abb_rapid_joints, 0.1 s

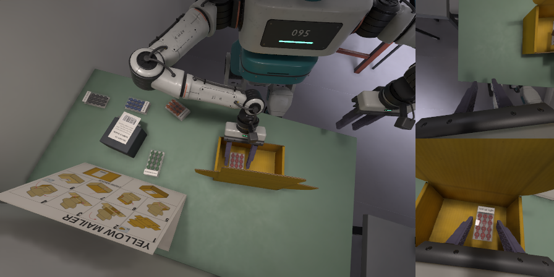R joints 96 36 -109 125 54 -78 100, 468 -131 772, 50 -4 -86, -8 -100 0, 69. L joints 96 57 -76 128 104 -103 72, 340 219 892, 0 0 -100, 0 -100 0, 42. Torso joints 233. Base. Camera 642 -226 1501, -34 -3 -94, -8 100 0
T_ROB_R: MoveAbsJ [95.6,36.3,-108.8,124.8,54.0,-78.2,100.2], vmax, fine, tool0;
T_ROB_R: g_MoveTo 69.4;
T_ROB_L: MoveAbsJ [95.8,57.3,-76.3,127.7,104.0,-102.6,72.4], vmax, fine, tool0;
T_ROB_L: g_MoveTo 42.3;
Set_torso [233.5];
Set_base [0.0,0.0,0.0];

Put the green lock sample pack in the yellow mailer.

T_ROB_R: MoveAbsJ [101.2,38.0,-105.4,125.7,62.3,-79.7,96.6], vmax, fine, tool0;
T_ROB_R: g_MoveTo 84.4;
T_ROB_L: MoveAbsJ [95.7,57.3,-76.4,127.8,103.9,-102.5,72.4], vmax, fine, tool0;
Set_base [0.0,0.1,0.0];
